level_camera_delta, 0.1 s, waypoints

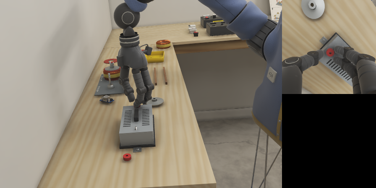R -54 411 913, 0 100 -1, 63 -1 -78, 24, tips 0 -24 177, 15 22 178, -15 22 178. Camera 494, -4 40 92, 100 9 0

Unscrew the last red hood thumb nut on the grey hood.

R502500501500550499499t500500500i500499500m500500499
